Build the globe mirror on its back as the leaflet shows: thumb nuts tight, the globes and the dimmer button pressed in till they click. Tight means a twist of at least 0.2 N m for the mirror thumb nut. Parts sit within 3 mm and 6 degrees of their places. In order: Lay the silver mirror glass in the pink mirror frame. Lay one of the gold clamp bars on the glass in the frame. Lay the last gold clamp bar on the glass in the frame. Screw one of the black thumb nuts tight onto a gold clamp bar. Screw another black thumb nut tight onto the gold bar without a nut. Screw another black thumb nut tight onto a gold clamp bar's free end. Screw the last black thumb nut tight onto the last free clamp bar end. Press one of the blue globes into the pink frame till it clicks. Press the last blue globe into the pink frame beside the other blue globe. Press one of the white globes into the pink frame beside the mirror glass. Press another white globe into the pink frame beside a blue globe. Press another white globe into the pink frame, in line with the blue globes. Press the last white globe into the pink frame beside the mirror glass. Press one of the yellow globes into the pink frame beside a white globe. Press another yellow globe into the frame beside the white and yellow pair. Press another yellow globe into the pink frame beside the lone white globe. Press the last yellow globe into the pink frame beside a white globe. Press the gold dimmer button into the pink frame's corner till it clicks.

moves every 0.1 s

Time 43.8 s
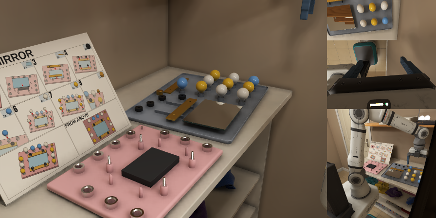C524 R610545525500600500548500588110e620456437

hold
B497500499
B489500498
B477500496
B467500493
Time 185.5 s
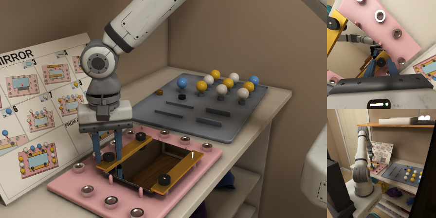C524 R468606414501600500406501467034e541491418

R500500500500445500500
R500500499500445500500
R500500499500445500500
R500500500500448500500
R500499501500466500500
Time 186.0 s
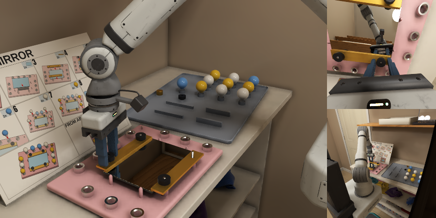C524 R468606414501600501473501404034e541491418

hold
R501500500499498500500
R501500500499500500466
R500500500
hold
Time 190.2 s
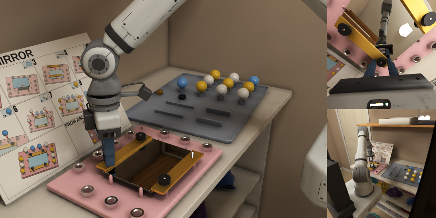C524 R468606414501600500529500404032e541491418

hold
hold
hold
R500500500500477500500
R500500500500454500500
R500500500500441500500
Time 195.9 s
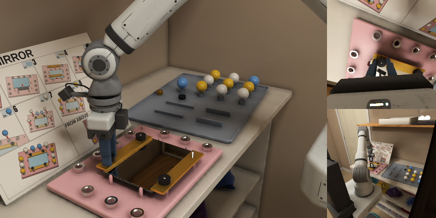C524 R468607414501600500524500597026e541491418

R499500500500559500500
R499500500500559500500
R499500500501559500500
R499500500501560500500
R499500500501559500500
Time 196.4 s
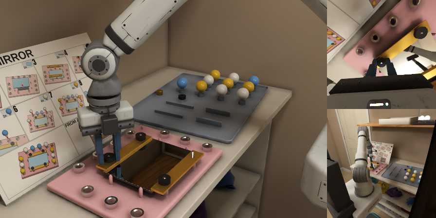C524 R468607414501600500593499538026e541491418

R499500500500559500500
R499500500500559500500
R500500500500560500500
R500500500500560500500
R500500500501559500500
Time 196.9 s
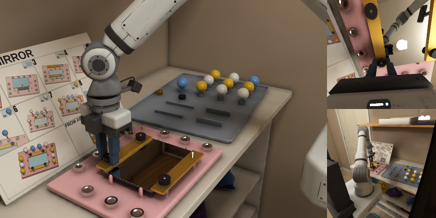C524 R468607414501600500572500431026e541491418

R500500500501555500515
R500500500500536500508
R500500500500515500500
hold
hold
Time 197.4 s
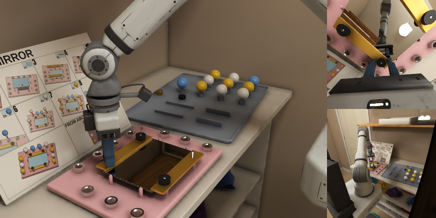C524 R468607414501600500527500404034e541491418

hold
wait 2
R500499500500477500500
R500499500500454500500
R500499500500442500500
R500500500500441500500
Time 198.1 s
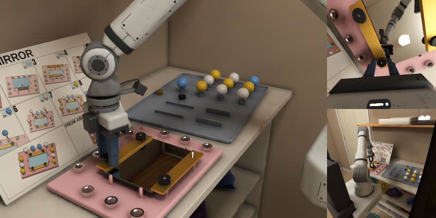C524 R468607414501600501571500429034e541491418

R500500500500441500500
R500500500500441500500
R501500500499440500500
R501500500499440500500
R500499500500441500500
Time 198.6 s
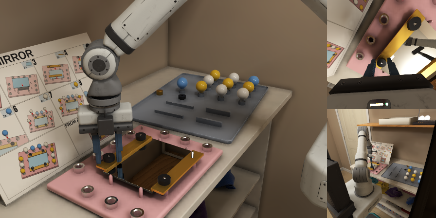C524 R468607414500600500597500526034e541491418

R500499500500441500500
R500500500500441500500
R500500500500441500500
R500500500500441500500
R500499500500441500500
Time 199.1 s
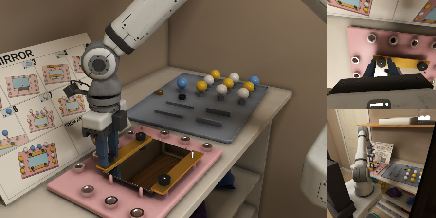C524 R468607414500600500536500593034e541491418

R500499500500441500500
R500500500500440500500
R500500500500440500500
R500500500500441500500
R500499500500441500500
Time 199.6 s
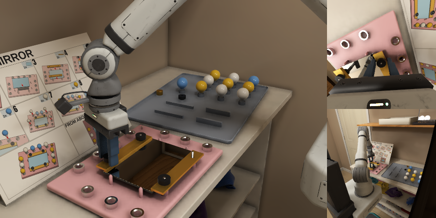C524 R468607414500600500430500571034e541491418

R501500500500441500500
R501500500500441500500
R500500500500441500500
R500499500500441500500
R500499500500441500500
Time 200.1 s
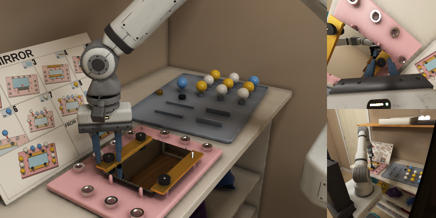C524 R468607414501600500403501476034e541491418

R500499500500440500500
R500500500500440500500
R500500500500441500500
R500500500500445500500
R500499500500464500500
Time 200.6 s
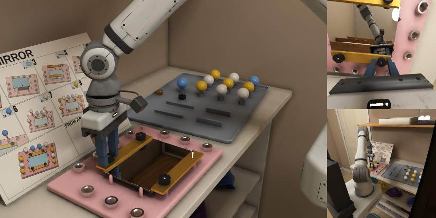C524 R468607414501600501462501407034e541491418

R500500500500485500500
hold
R500500500499500500466
hold
hold
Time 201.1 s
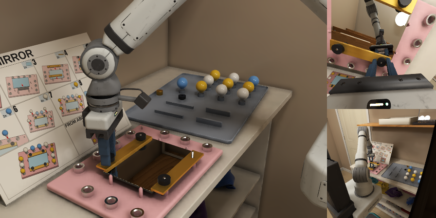C524 R468607414501600500484500401027e541491418

hold
hold
hold
R501500500500523500500
R501500500501547500500
R500500499501559500500
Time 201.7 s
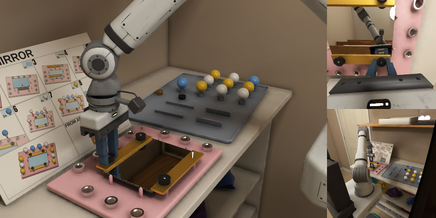C524 R468607414501600500454500411026e541491418

R500500499501559500500
R500500499500559500500
R500500499500559500500
R500500499500559500500
R500500499500559500500
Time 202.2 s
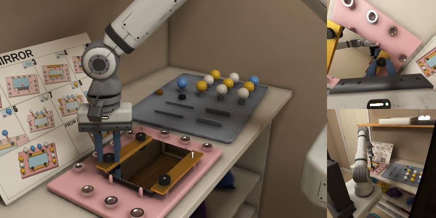C524 R468607414501600500400501494026e541491418

R500500499500560500500
R499500499500560500500
R499500499500559500500
R499500499500559500500
R499500499500559500500
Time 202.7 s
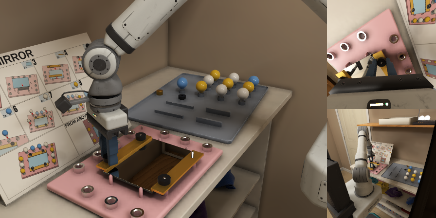C524 R468607414500600500454500589026e542491418

R499500499500559500500
R499500499500559500500
R499500500500560500500
R499500500500560500500
R499500500501559500500
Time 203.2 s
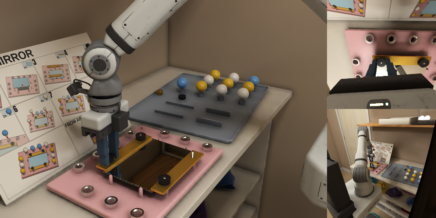C524 R468607414500600500554500584026e542491418

R499500500501559500500
R499500500500559500500
R499500501500560500500
R499500501500560500500
R499500501500559500500
